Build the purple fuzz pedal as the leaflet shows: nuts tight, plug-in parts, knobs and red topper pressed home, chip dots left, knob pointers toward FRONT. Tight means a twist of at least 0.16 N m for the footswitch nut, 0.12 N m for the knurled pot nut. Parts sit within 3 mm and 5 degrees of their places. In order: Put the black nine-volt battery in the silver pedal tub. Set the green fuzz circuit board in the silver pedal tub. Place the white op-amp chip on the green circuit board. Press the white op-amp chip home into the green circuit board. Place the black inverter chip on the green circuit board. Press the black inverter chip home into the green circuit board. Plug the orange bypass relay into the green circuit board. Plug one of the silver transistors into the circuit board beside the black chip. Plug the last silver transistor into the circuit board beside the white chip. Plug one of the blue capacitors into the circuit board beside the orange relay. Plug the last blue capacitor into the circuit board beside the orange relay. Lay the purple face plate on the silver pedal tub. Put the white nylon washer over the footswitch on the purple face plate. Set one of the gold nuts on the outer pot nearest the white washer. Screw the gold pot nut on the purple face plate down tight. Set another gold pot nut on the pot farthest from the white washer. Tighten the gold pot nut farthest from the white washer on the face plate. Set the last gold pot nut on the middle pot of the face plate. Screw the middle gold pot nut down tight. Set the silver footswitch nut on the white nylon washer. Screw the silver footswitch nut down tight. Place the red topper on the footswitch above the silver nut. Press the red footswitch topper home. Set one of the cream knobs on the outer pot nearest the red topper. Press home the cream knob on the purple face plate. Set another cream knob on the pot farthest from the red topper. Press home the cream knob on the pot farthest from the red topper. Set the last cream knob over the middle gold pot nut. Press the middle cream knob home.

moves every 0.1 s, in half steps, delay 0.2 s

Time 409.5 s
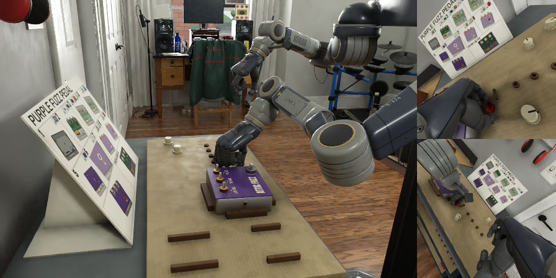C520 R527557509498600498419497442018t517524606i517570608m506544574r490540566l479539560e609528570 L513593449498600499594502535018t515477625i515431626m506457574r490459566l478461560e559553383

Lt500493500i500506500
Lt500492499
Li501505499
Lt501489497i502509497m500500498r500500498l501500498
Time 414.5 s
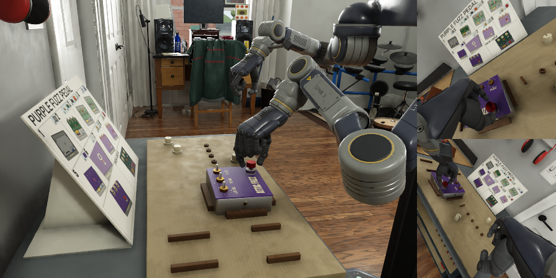C520 R527557509498600498419497442018t517524606i517570608m506544574r490540566l479539560e609528570 L525578429498600499594503533017t515476624i515431625m507456571r490459563l478460557e564552365

Lm499500502r500500501l501500501
L503496497r500500501
L504494499
L503490500
L501488499
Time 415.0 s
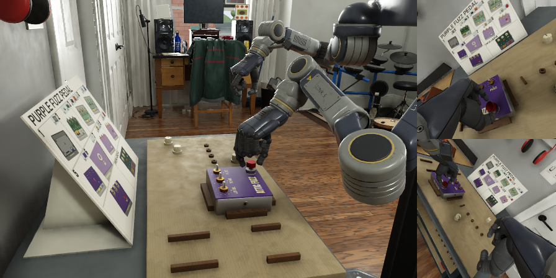C520 R527557509498600498419497442018t517524606i517570608m506544574r490540566l479539560e609528570 L525578429498600499594503533017t515475624i515431625m506457574r490460566l479461559e563552365

L501486499501502499500
L507486501507502493500
L513484502511500486500e499496499
L514484503512500483500e494486491
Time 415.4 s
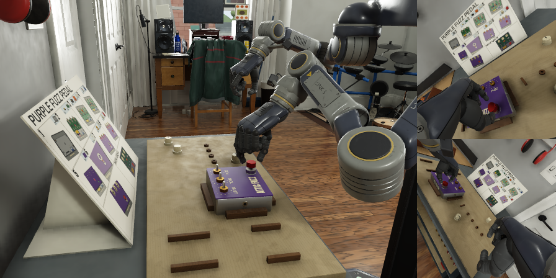C520 R527557509498600498419497442018t517524606i517570608m506544574r490540566l479539560e609528570 L525575429499600500595501532017t515475624i515431625m506457574r490460566l479461559e563551365

L513484502512500483500e493476487
L513486502513500482500e495474483
L513488502512502483500e496476484
L508492500507502490500e497486489
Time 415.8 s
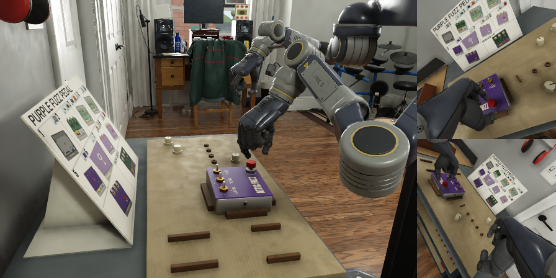C520 R527557509498600498419497442018t517524606i517570608m506544574r490540566l479539560e609528570 L528572431511599509594486532017t515475624i515431625m506457574r490460566l479461559e562548364

hold
hold
hold
L503504500500498500500e500496497
L503510500e500492494
